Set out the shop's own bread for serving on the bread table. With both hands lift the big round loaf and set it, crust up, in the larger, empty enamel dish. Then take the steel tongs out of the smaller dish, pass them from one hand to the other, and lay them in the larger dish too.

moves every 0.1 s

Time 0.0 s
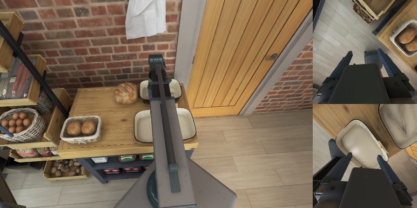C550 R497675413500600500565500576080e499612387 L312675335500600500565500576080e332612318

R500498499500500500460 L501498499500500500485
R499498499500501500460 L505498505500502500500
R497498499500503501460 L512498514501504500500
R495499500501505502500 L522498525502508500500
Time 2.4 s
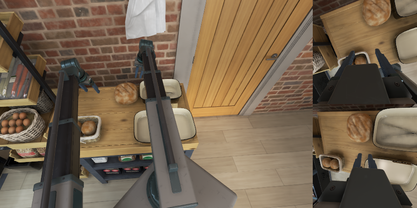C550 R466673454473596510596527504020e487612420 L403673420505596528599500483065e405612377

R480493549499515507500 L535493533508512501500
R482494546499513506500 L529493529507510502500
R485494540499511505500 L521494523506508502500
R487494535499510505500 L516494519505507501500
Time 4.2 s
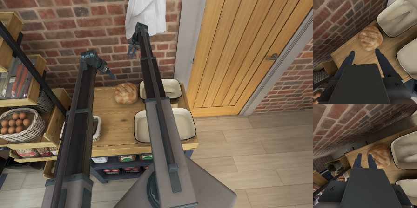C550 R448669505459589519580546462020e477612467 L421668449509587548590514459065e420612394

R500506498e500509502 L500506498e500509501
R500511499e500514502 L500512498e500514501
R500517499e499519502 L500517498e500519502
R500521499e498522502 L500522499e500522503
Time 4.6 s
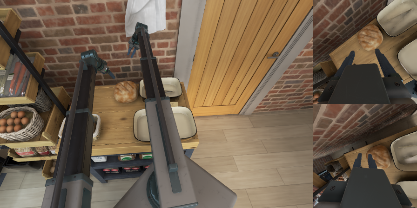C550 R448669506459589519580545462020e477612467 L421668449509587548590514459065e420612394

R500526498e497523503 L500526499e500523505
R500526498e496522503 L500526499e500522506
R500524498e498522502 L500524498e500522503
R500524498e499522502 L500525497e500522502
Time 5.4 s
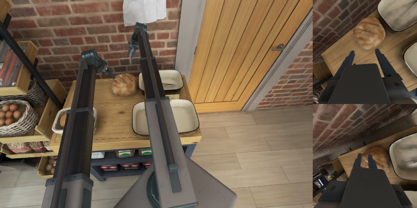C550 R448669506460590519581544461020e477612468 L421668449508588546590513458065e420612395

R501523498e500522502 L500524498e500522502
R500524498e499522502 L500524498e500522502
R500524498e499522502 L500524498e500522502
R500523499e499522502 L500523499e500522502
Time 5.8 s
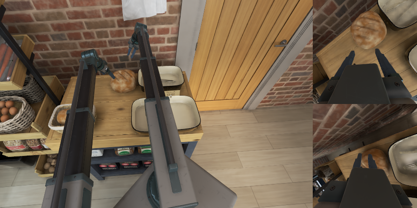C550 R448669505460590519581544461020e477613468 L421668449508588546590513458065e420613395

R500523499e500522502 L500523499e500522502
R500523499e500522502 L501524498e500522501
R500522498e500522501 L500522498e500522501
R500519498e502522500 L500519499e500522499
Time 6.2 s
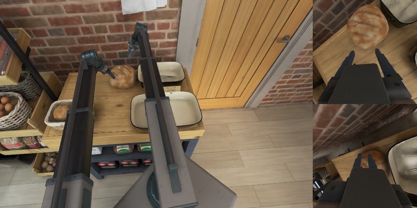C550 R448669506460590519581544461020e477612468 L421668449508588546590513458065e420612394

R500514498e503519500 L500514499e499519498
R501507499e501510501 L500507499e500510500
L500500498
hold
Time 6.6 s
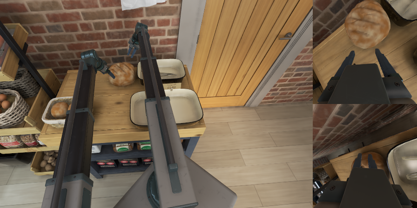C550 R448669506459589519580545462020e477612467 L421668449509587548590514459065e420612394

hold
hold
hold
R500500498 L500500499
R500506498e500509501 L500506499e500509501
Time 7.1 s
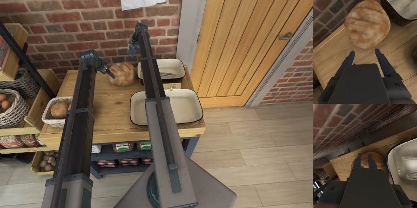C550 R448669506459589519580545462020e477612468 L421667449509587548590514459065e420612394

R500514499e499516501 L500514499e500516502
R500521499e498521503 L500521499e501521503
R500526499e496522503 L501526499e501522505
R500526499e496522503 L501527498e501522505
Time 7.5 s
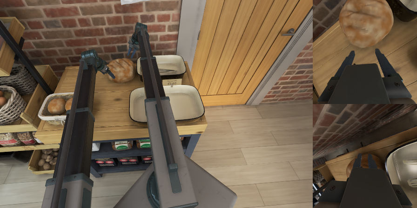C550 R448669506460590519581544461020e477611468 L421668449508588546590513458065e420611395

R500524499e498522502 L500525498e500522503
R500524498e499522501 L500524498e500522502
R500523498e500522501 L500523499e500522501
R500522499e500522501 L500522499e500522501
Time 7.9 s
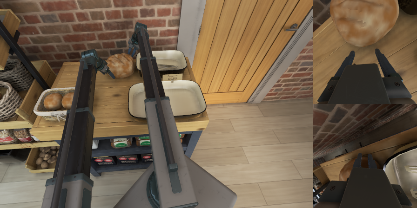C550 R448669506460590519581544461020e477611468 L421668449508588546590513458065e420611395

R500518499e502522500 L500519499e499522498
R500511499e503515500 L500511498e499515498
hold
hold
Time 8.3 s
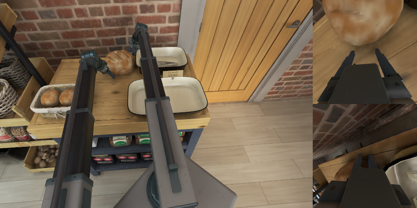C550 R448669506459589519580546462020e477612468 L421667449509587548590514459065e420612394

hold
hold
R497497498 L503498504
R494497498 L505497509
R492497498 L506497511
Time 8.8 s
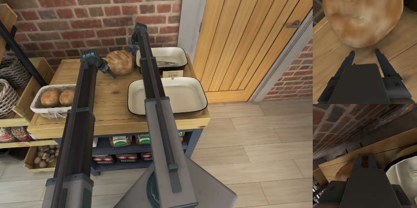C550 R447669505459589519580546462020e476612467 L422667451509587548590514459065e421612396

R492497497 L506497510
R493497493 L506497510
R494497489 L506497510
R495497488 L506497510
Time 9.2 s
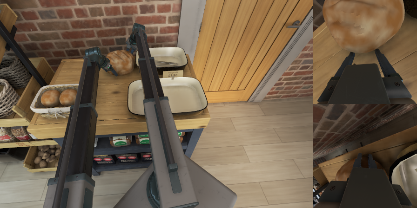C550 R444669503459589519580545462020e474612465 L424668456508588548590514459065e423612401

R495497489 L505497509
L504497506
hold
hold
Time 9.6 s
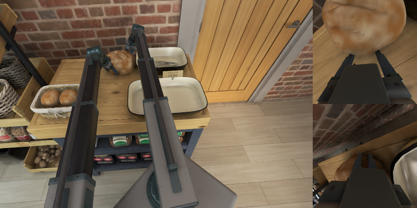C550 R443669502459589520580545462019e473612463 L425668458508588547590514459065e423612403

hold
R498496495 L503495502
R498491495e498494499 L503490502e501494503
R498484496e498487500 L502483502e501487503
R498476496e499481500 L502476501e501481502
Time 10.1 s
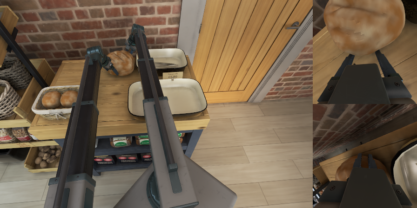C550 R443669501459589520580545462019e473613463 L425668458508588547590514459065e424613402

R498470496e501478499 L502470501e500478500
R498466496e503478498 L503466501e500478497
R499469496e501478499 L503468501e500478499
R499470496e500478500 L502469500e500478500
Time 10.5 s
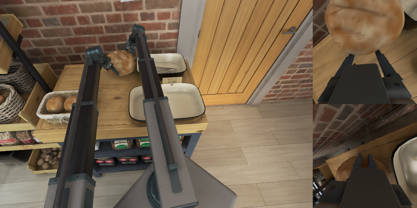C550 R443668501458588520580547462020e474614462 L425667458509587549590514459065e424614402

R498469496e500478500 L502469501e500478501
R498469496e500478500 L502469501e500478501
R498469496e500478500 L502469501e501478501
R499471496e499478501 L502470500e501478502
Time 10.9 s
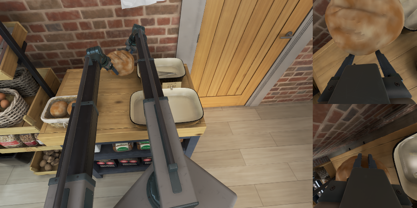C550 R443668501458588520580547462020e474613462 L425667458509587549590514459065e424613402

R499470496e499478500 L502470500e501478501
R498471496e499478501 L502470500e501478502
R498473496e497478502 L502473500e501478504
R498480496e496482502 L502480500e501482506
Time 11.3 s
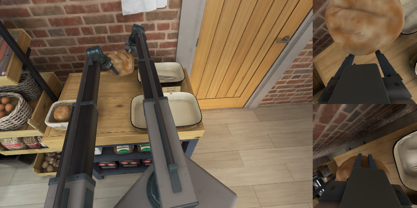C550 R443669501459589520580546462020e473613462 L425668458508588548590514459065e424613402

R499488497e497491502 L502488501e501491505
hold
hold
hold
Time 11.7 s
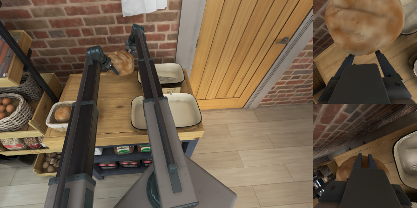C550 R443669501459589520580545462020e473612463 L425668458508588547590514459065e424612403

hold
R505496491500501500500 L507496496501502500500
R512496486500502500500 L512496491501503500500
R522496478499504500500 L519495484501504500500
R529496472499505501500 L525495480501506500500
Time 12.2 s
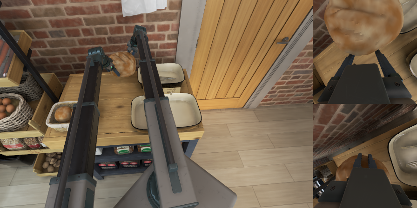C550 R448669497460589521579545459020e478612458 L429668454510588547589514456065e427612399

R534496467500506501500 L529496476501507499500
R537496465500507500500 L531496474501507499500
R539497464500507500500 L532496473501507499500
R539497464499507500500 L533496473501508500500
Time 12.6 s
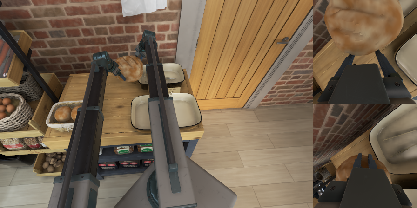C550 R464669484462589525575545452020e491612442 L441668444514588546584514447065e435612389

R539497463499508500500 L533497473501508500500
R539497463500508500500 L533497473501508499500
R539497462500507501500 L534497473500508499500
R539497463499507501500 L534497473500508499500
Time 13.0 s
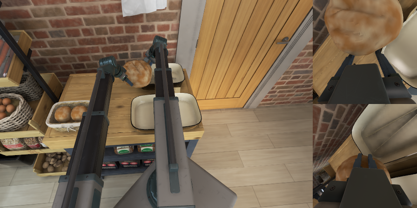C550 R482669470465589529569546444020e504612425 L454668433519588544577514438065e444612379

R538497463499507500500 L534496473501507499500
R537497463500507500500 L533496473501507500500
R538497463500507500500 L533497473501508499500
R538498463500507500500 L534497474501508499500
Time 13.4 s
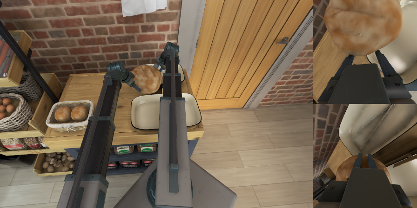C550 R499668456468589533563546437020e517612409 L468668421524588542570514430065e453612369

R538498463499507500500 L534497474501508499500
R538497463499507500500 L535497473500508499500
R537497463500507500500 L534497474500507499500
R537498463500508500500 L534497474501507499500
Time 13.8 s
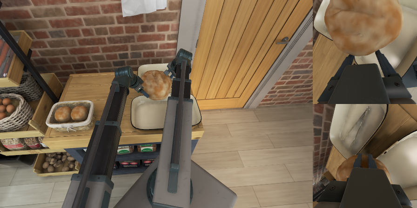C550 R515668442472589536556545431020e528612393 L481668411528588539563514423065e462612361

R538498462500508501500 L534497473501508499500
R538498462500507501500 L535497473501508499500
R537498462499507500500 L535497474500508499500
R536498463499507500500 L535497474500508499500
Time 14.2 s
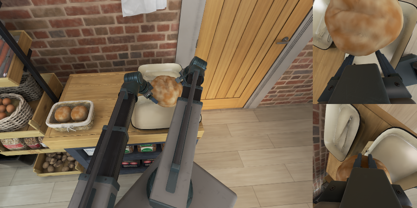C550 R530668429475589538549546426020e539612378 L493667401532588536555514418065e471612352

R532498466500507500500 L531497477501507499500
R527499470500506500500 L527498480501506499500
R519499478500504500500 L520498485500504499500
R511498485 L514498490500503499500
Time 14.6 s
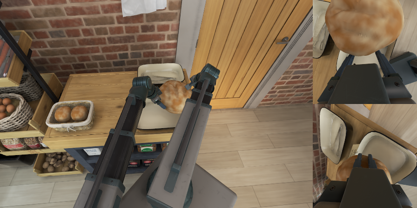C550 R545668415479589541542546421020e547612366 L505667392535588533547514413065e478612346

R504498492499501501500 L508497495
hold
hold
R498498498500500500500
hold
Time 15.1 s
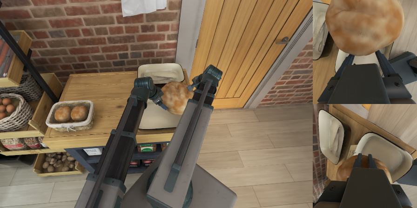C550 R547668414480589540541545421020e548612365 L507667391535588532546514412065e479612345

R497501498e499503500 L502501499e501503501
R497507498e499510500 L502507499e501510501
R498515498e500517500 L502515500e502517501
R498521498e499521501 L502521500e502521502
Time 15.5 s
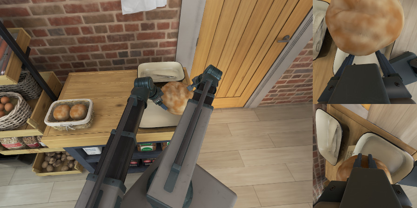C550 R547668414480589540541545421020e548611365 L507668391535588532546514412065e479611346

R498526498e498523503 L502526499e504523503
R497527498e498522503 L502526499e504522503
R497524498e499522501 L502524499e502522502
R498524498e500522500 L502523499e502522501
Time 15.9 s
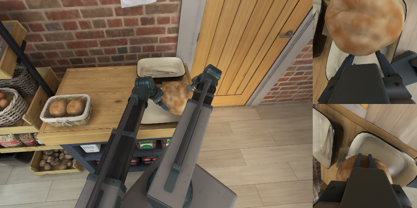C550 R547669414480590539541544420020e548611366 L507668391534589531546513412065e480611346

R498524497e500522500 L502524499e502522501
R498524498e499522500 L502523500e502522501
R497524498e499522501 L502524500e502522501
R497525498e499522501 L502524499e502522501
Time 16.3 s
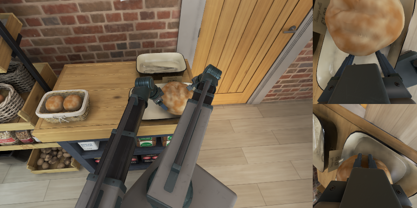C550 R546669414480590539541544420020e548611366 L507668391534589531546513412065e480611346

R498524498e500522500 L502523499e501522500
R498520498e501522498 L502519499e499522498
R498512498e501516497 L502512500e499516498
hold
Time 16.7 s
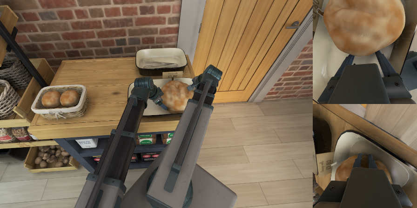C550 R547668414480589540541545421020e548612365 L507667391535588532546514412065e480612346

hold
hold
hold
R505498502 L495498495
R512498506 L487498492
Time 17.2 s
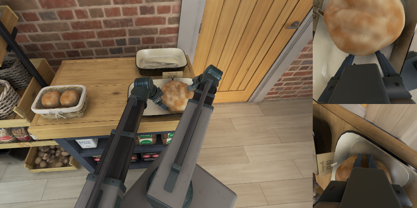C550 R548668414479589540541545421020e549612366 L506667390535588532546514412065e479612345

R515498507 L485498491
R513498506 L486498492
R508498503 L491499494
hold
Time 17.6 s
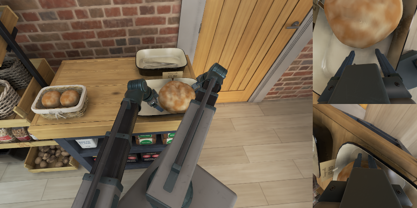C550 R553668417479589540541545421020e554612369 L501667387536587532546514412065e474612342

hold
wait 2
L500498499
R500494500e500496501 L499494499e500496500
R500486500e500488501 L499486499e500488501
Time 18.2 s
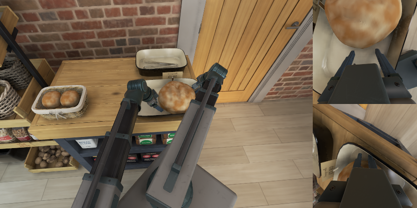C550 R553668417479589540541545421020e554613369 L501667387536587533546514412065e474613342

R500478499e501481500 L500478499e500481500
R499472498e501478498 L500472499e499478499
R499468499e502478496 L500469499e497478497
R500470499e502478498 L499471499e498478498
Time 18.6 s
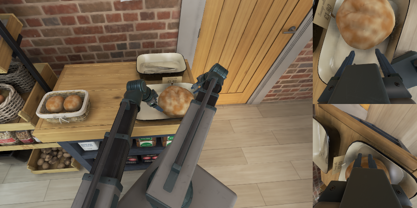C550 R553668417478588542540547421020e554614368 L501667387537587534546514412065e473614341

R500472499e501478500 L499473499e500478500
R500473500e500478501 L500473500e500478500
R499475500e500478502 L500475500e502478502
R499481499e499481503 L500482499e503481503
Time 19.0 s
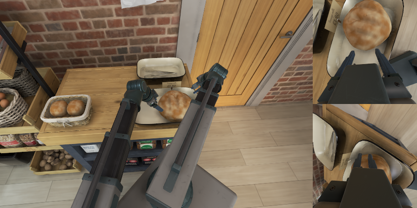C550 R553668417479589541540546421020e554613369 L501667388536587533546514412065e473613342

hold
hold
hold
hold
hold
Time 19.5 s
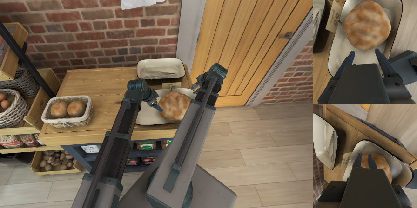C550 R553668417479589540541545421020e554612369 L501667387536588532546514412065e474612342

R499499502498503502539 L494497501500500499495
R499501507495506503500 L487496504500500497500
R496503516491508505500 L481494507501501495500
R493504524489510506500 L479492509501501493500
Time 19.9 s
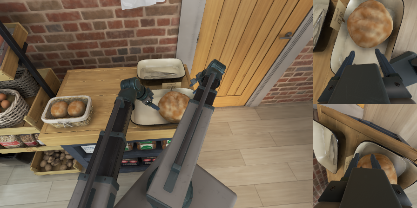C550 R552670422477591534530539413044e554612376 L495666390541585533546512412060e468612344

R491504533488510506500 L480491510501501493500
R488503539488509505500 L482491510501502493500
R485502544488508504500 L486491509502502494500
R482502544489507502500 L490491508502502494500
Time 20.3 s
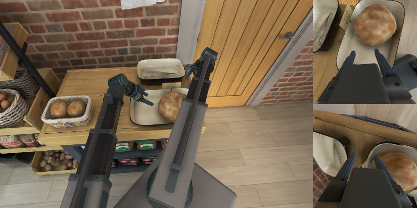C550 R546672440475595520516524404059e553612400 L488663394550580533545509411060e457612347

R480501544491506502500 L494491507502502495500
R479500543492505501500 L495492507502502495500
R478499542493504501500 L497492506502502496500
R476499542494503501500 L498492506502502496500
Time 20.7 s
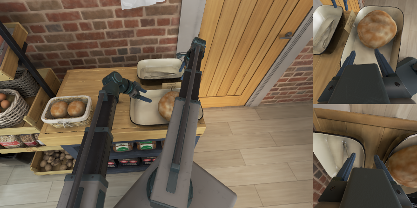C550 R536673459475596510508512401059e547612425 L486660398556575534542508410060e451612350

R474498541494502500500 L499492505502503496500
R473498539494502499500 L500492505502503497500
R471498538494502499500 L501493504502502497500
R471498537495502500500 L502493504502502497500
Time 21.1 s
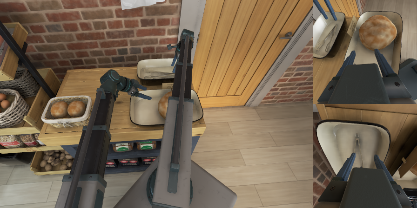C550 R524674477476597501505503400059e536612447 L486657400561572533540509409060e449612353

R477498529497502500500 L501494503501502497500
R485498517498501499500 L501495502501501498500
R492497507
hold
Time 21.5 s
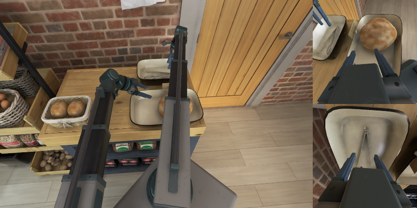C550 R518674484477597499504500400059e530612459 L487656401563570533538509408060e448612355

hold
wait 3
L500498498
L500498497
hold
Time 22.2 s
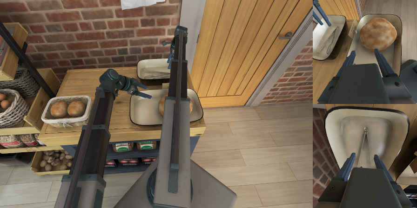C550 R519674484476597499504500400059e530612458 L487656401563570533538509408060e448612354

hold
hold
R500499499 L500500499
R500504499e501507501 L500505499e500507501
R500513499e501515501 L500513499e501515501
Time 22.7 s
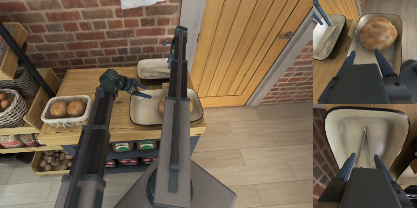C550 R519674484477597499504500400059e530612459 L487656401563570533538509408060e448612354

R500521498e500521500 L500521498e501521501
R500525498e499523500 L500526498e503523502
R500525499e499522501 L500526498e503522502
R500525499e499522501 L500525499e502522502
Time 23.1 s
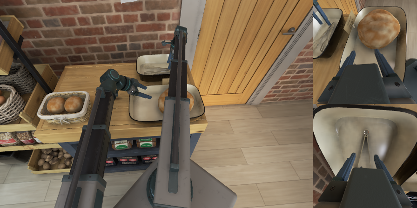C550 R519674484477597499504500400059e529612458 L487657401562571533538509408060e448612354

R500525499e500522501 L501524499e501522502
R500522499500500502500e502522501 L501520499e500522501
R500515499e504519501 L500514499e498519499
R500506498
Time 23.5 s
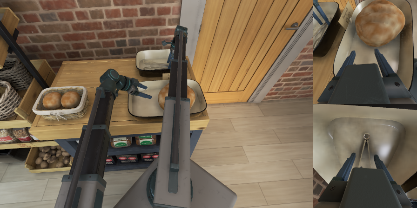C550 R519674484476597499504500400059e530612459 L487656401563570533538509408060e448612354

hold
L500497498
hold
hold
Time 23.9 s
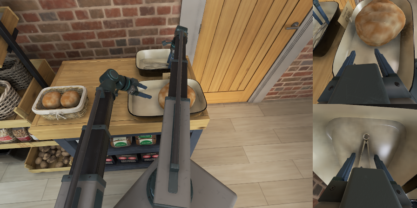C550 R518674484476597499504500400059e530612458 L487656401563570533538509408060e448612354

R499498499500498500460
R497498500500497500460
R498498500500497500460
R499497499500499500460
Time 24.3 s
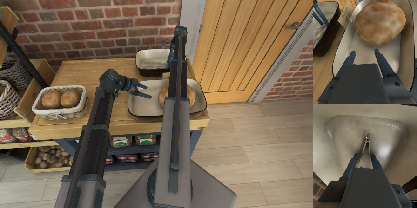C550 R518674484476597498508500400034e529612459 L487656401563570533538509408060e448612354

R500497498500500500460
hold
hold
hold
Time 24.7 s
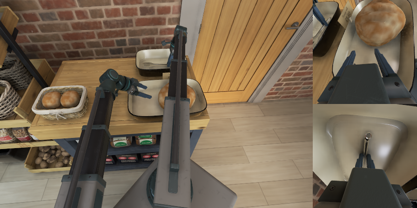C550 R518674484476597498507500400011e529612459 L487656401563570533538509408060e448612354

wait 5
R500493499e501496500 L500494499e500496501
R500487499e501490500 L500487499e500490501
R500479499e501483500 L500480498e500483501
R500473498e503479500 L500474498e499479500
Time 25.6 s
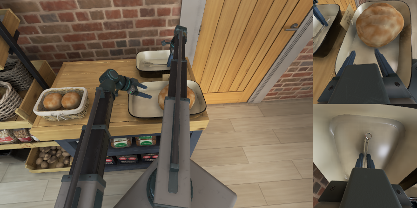C550 R518674484476597498507499400011e529612459 L487656401563570533538509408060e448612354

R500468498e504478500 L500470498e498478499
R500469499e504478500 L500470499e498478500
R500469499e503478501 L500472499e499478501
R500469499e502478500 L500473499e500478501
